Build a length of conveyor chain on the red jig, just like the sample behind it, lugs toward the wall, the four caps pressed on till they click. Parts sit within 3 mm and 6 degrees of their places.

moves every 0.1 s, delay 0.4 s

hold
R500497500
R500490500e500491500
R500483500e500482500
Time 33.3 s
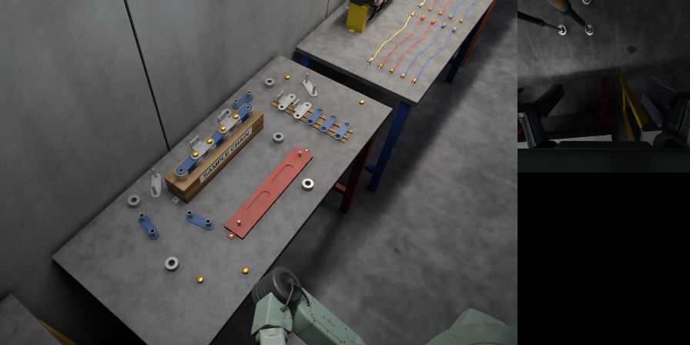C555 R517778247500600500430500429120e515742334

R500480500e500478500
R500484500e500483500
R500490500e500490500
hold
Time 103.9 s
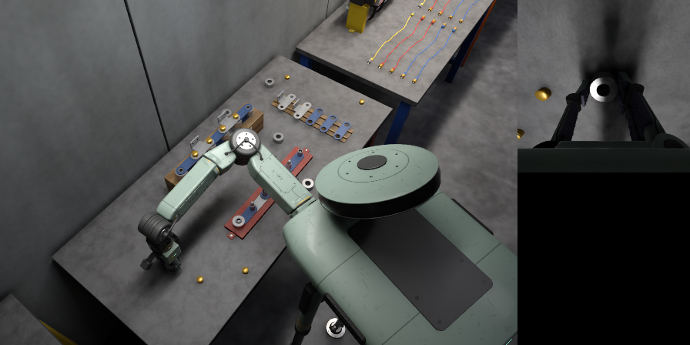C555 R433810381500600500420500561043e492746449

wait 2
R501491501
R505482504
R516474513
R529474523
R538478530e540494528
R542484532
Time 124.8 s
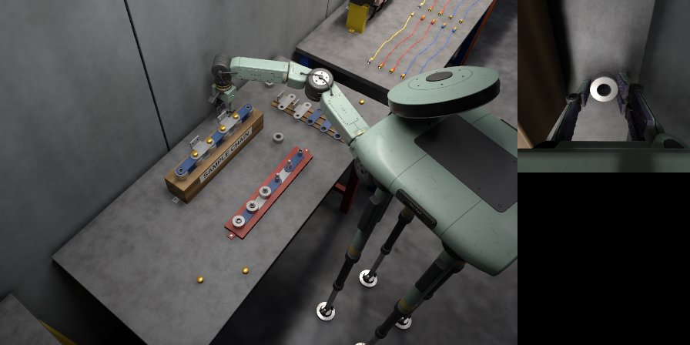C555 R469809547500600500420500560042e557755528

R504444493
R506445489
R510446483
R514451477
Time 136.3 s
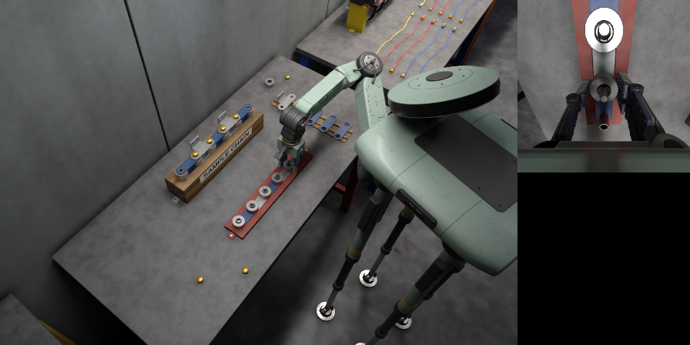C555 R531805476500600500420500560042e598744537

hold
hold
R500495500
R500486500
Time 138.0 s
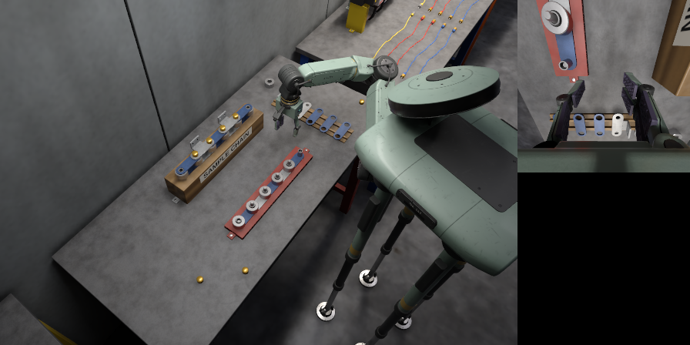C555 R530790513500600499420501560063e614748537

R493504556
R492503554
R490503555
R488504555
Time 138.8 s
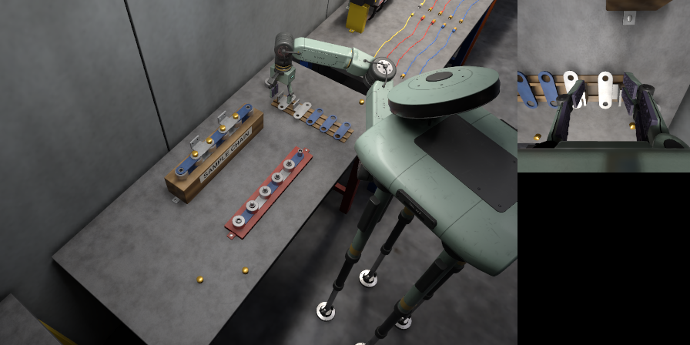C555 R525792559500600499420501560063e610751539

R482510551
R486513541
R491516527
R495513514
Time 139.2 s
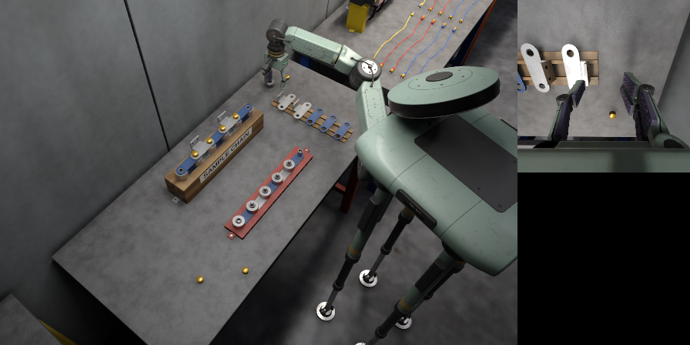C555 R518794581500600499420501560063e595753539

R497507505
hold
hold
hold
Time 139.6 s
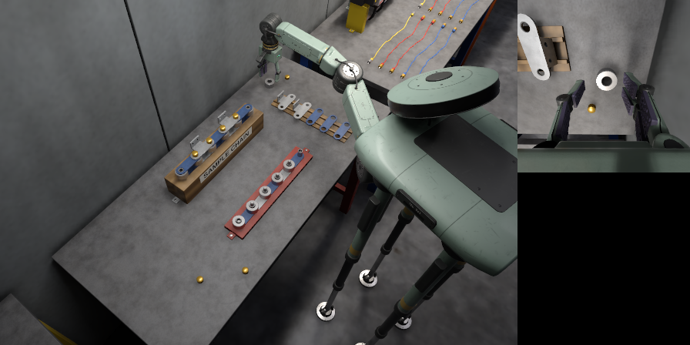C555 R514800593500600499420501560063e583756538

R500505501
R501511502
R501518502
R500521502
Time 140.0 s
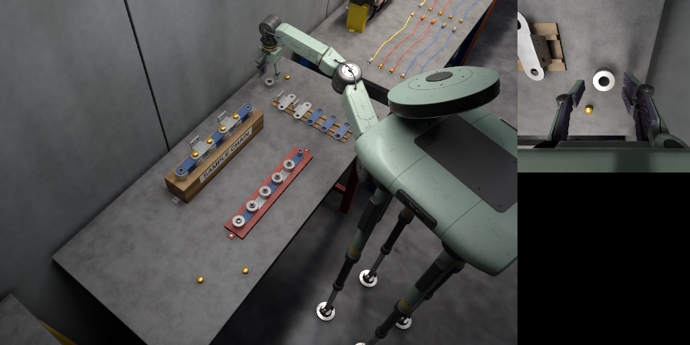C555 R514800594500600500420500560063e584756538

R500518501
R500512500500499500500
hold
hold
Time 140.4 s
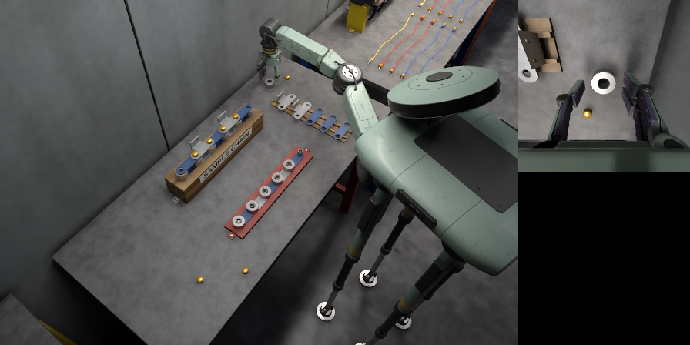C555 R514806594500600501420500560063e585759539

R500500500
R500500500500500500460
R500501500500500500460
R500501500500500500460
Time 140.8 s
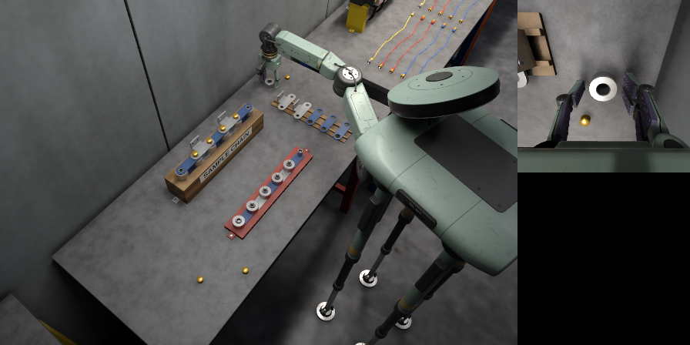C555 R514809594500600501420500560063e585760540

R500500500500500500460
R500500500500500500460
R500500500500500500460
R500500500500500500490
R500500500500500500490
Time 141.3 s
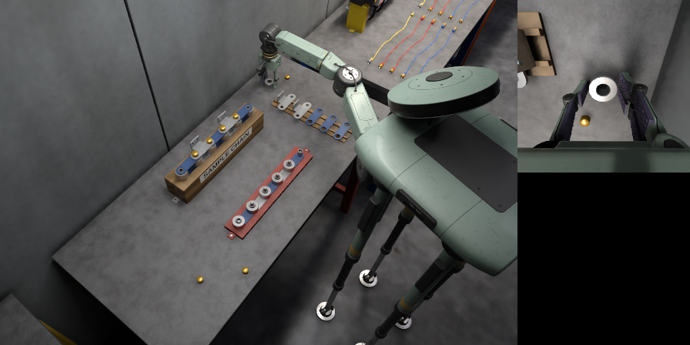C555 R514810594500600501420500560043e585761540

R500500500500500500490
hold
hold
hold
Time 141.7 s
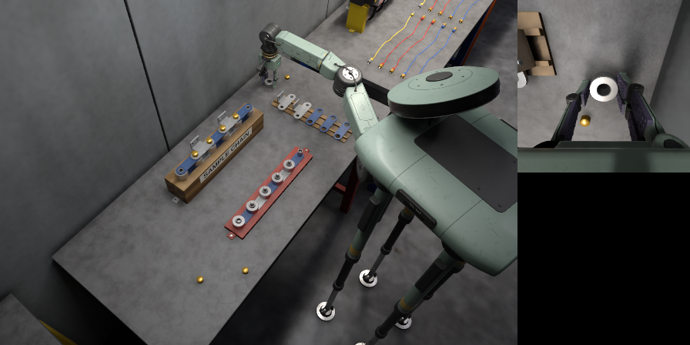C555 R514810594500600500420500560043e585761540

hold
R500489500
R500478497
R503465487
R507459474
R512465461
R514478451
R516489445
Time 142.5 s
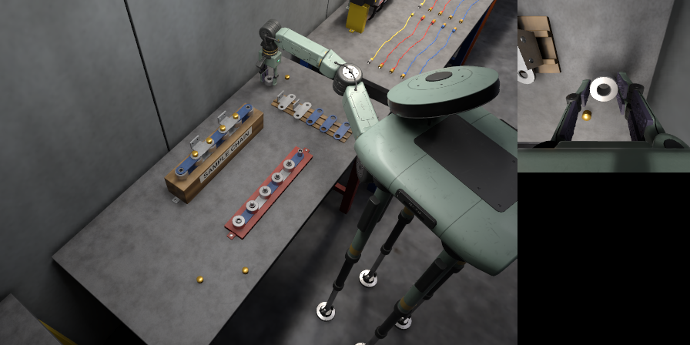C555 R514802592500600500420500560043e586757539

R516494443
R516497443
R516499443
R516499443
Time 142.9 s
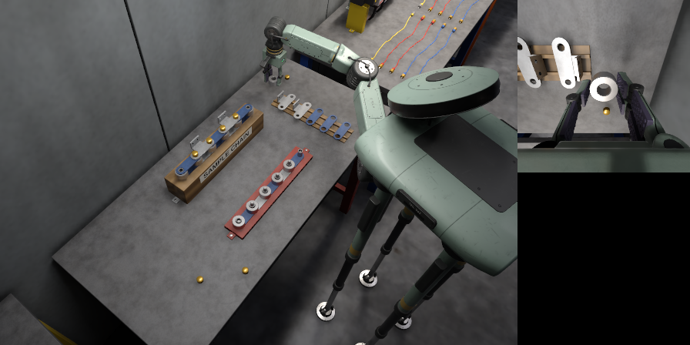C555 R520792573500600502420499560043e601751539

R516498442
R516498443
R516498443e515499497
R516498443e512498497
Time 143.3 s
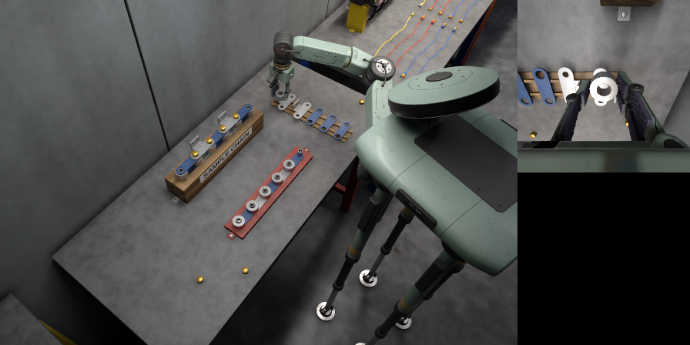C555 R526791550500600502420499560043e614749538

R516498443
R515499443
R515499442
R516502444
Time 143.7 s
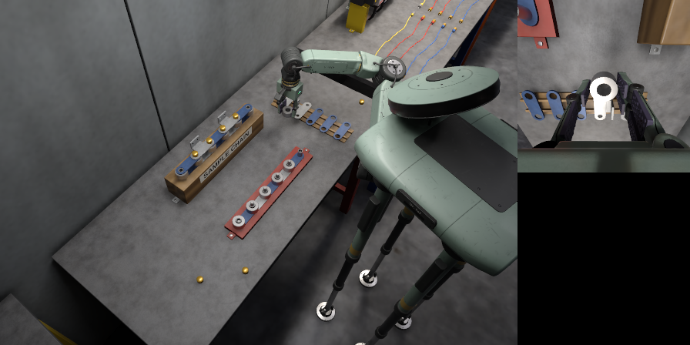C555 R533790526500600501420499560043e621748536

R515506448
R511511460
R506513476
R503509489
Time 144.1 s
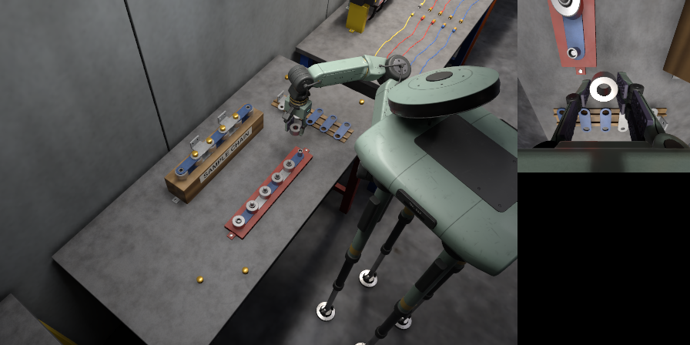C555 R539791503500600501420499560043e623744534

R501503496
hold
hold
R499501500
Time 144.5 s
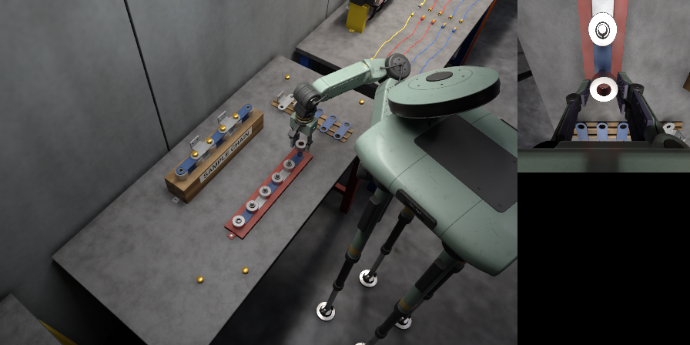C555 R543795491501600501420500560043e621743534

R499504500
R499510500
R500515500
R500517499
R500516499
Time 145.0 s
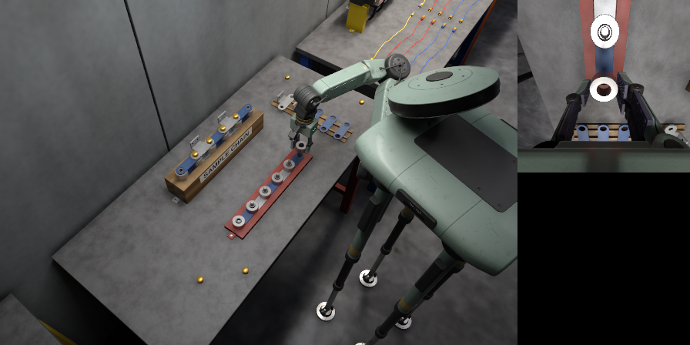C555 R543796491500600500420500560043e621743534

R500511500
R500507500
hold
hold
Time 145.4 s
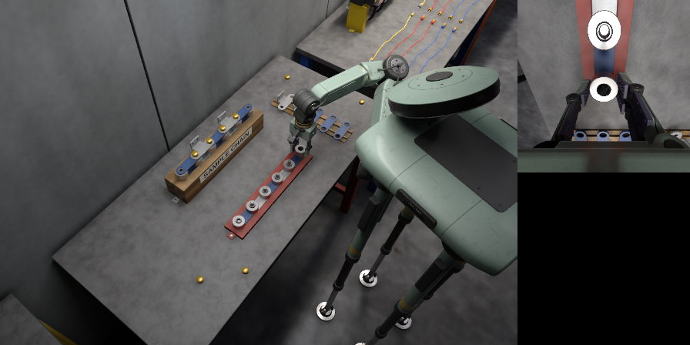C555 R542802491501600500420500560043e621746535

R500501500500500500513
hold
hold
hold
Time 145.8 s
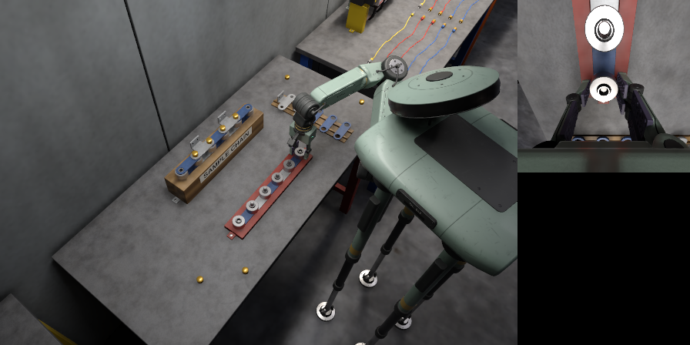C555 R542805491500600500420500560043e621747536

R500498500
R500491500
R501483502
R507474510
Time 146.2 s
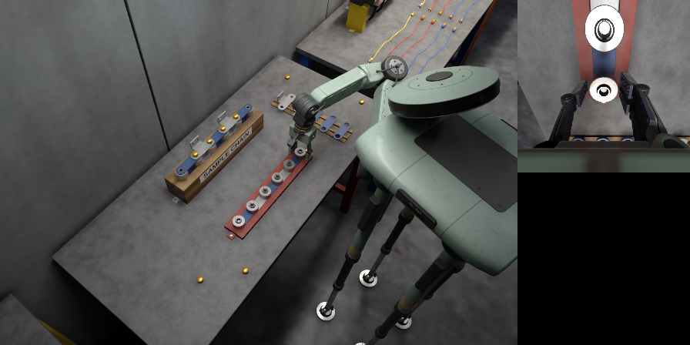C555 R542805491500600500420500560056e621747536

R515471520500500500494
R523478531
R529488539
R532496542e547510482
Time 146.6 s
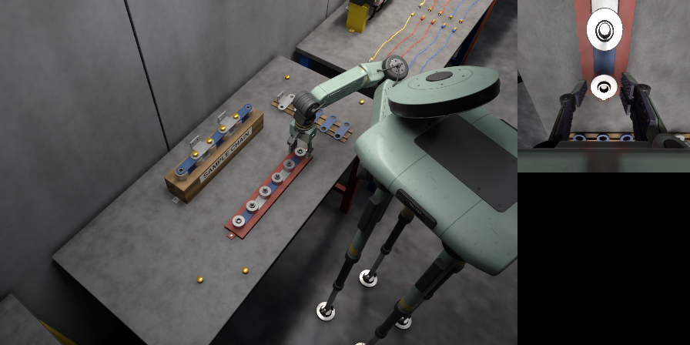C555 R543800492500600500420500560056e623745535

R532499543e546503477
R533501544e543497473
R532502542e537497474
R532505542e531505479
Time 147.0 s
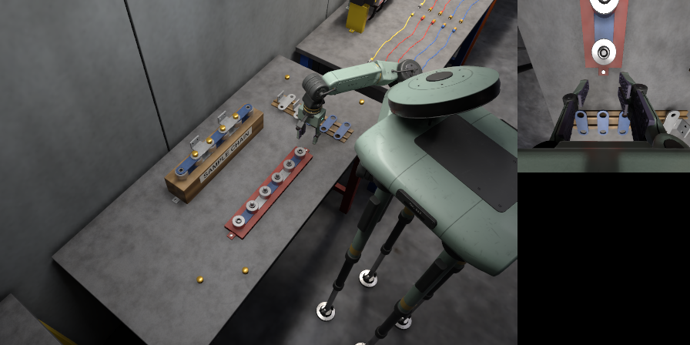C555 R553792505500600500420500560050e640750530

R529508539500499500500e524505482
R521513529e516497484
R512514516e510495489
R505509507
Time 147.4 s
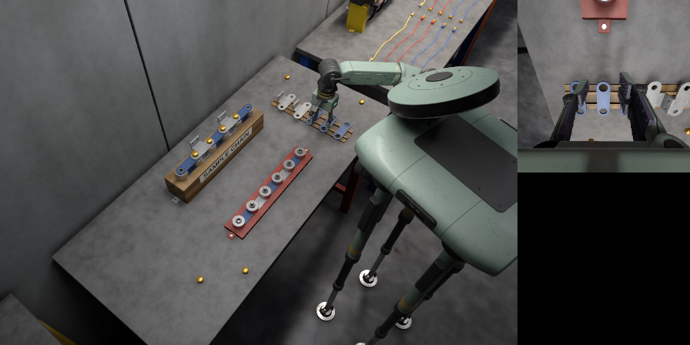C555 R566793523500600500420500560050e656750519

hold
hold
hold
hold
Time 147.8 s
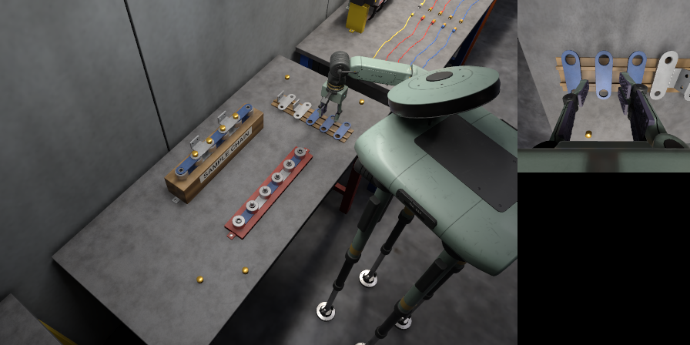C555 R574798533500600499419500559050e661750515

R499507500
R499514499501501499500
R499520499
R499521499
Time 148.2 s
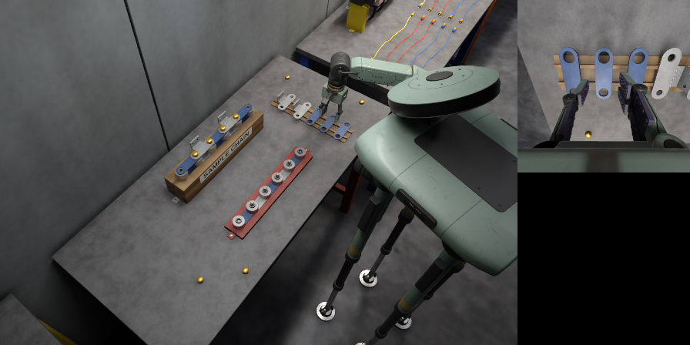C555 R574798533500600500419500559050e661750515

R500517500
R500509500
R500503500
hold
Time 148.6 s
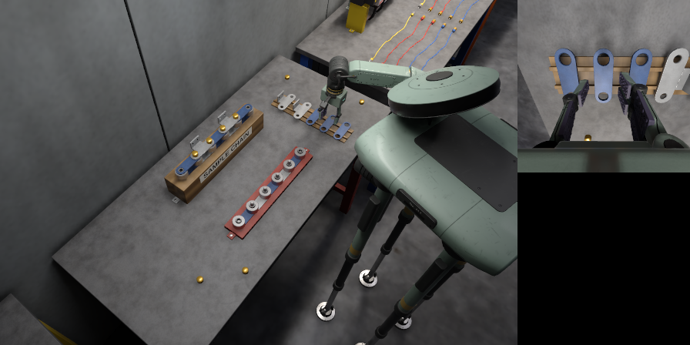C555 R574804533501600501420500560050e661752516

hold
R500501500499500500460
R500501500499500500460
R500502499500500500460
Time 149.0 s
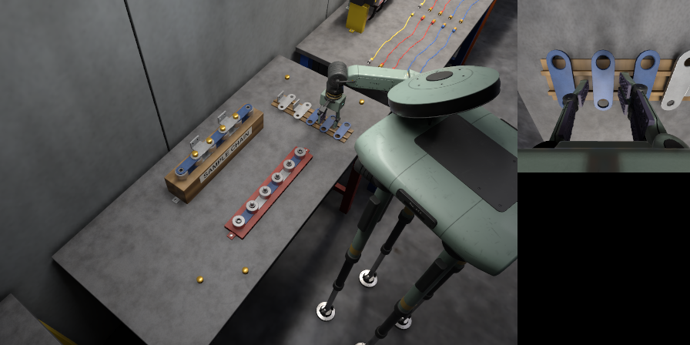C555 R574807533501600501420500560050e662754516

R501502499500500500460
R501502499500500499460
hold
hold
